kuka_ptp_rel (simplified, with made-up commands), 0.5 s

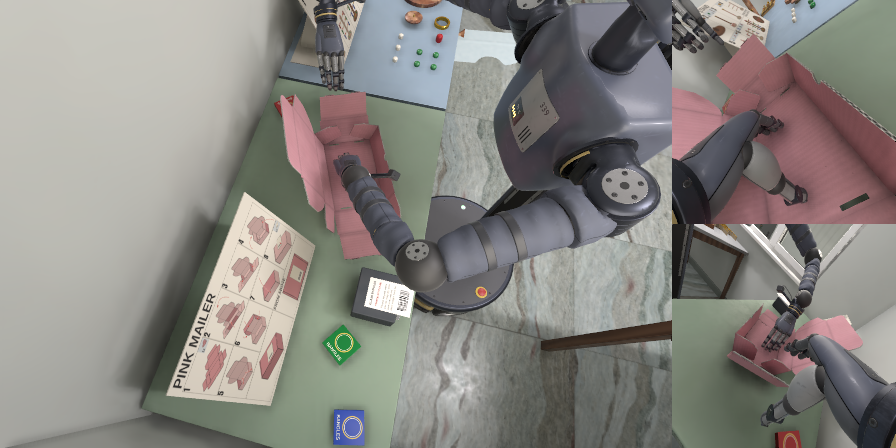R joints 53 61 -53 73 125 -89 -90, 494 -341 168, -2 26 -97, -10 96 26, 96, tips 15 -12 123, 21 105 124, 4 106 125, -12 107 121, -28 104 102. L joints 76 16 -112 86 92 -26 -23, 461 -73 15, 2 -3 -100, -6 100 -3, 96, tips 16 12 122, 21 -104 125, 4 -106 125, -12 -107 122, -28 -104 102. Torso joints 693. Base. Camera 546 470 973, -3 -38 -92, -100 6 1

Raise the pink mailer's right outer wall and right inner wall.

R: PTP_REL {A1 -2.09, A2 -3.88, A3 -2.55, A4 -13.28, A5 -0.77, A6 -1.69, A7 -11.85}
R: GRIP(56.8)
R: SET_thumb({thumb_x 0.2, thumb_y 20.8, thumb_z 0.6})
R: SET_index({index_x -0.2, index_y -21.5, index_z 0.5})
R: SET_middle({middle_x 0.1, middle_y -21.8, middle_z 0.0})
R: SET_ring({ring_x 0.0, ring_y -23.0, ring_z 0.1})
R: SET_little({little_x 0.4, little_y -16.4, little_z 5.8})
L: PTP_REL {A1 -0.20, A2 -0.03, A3 -0.03, A4 -0.17, A5 -0.02, A6 0.12, A7 -0.16}
L: GRIP(87.1)
L: SET_middle({middle_x -0.1, middle_y -1.1, middle_z 0.5})
SET_torso({t1 1.8})
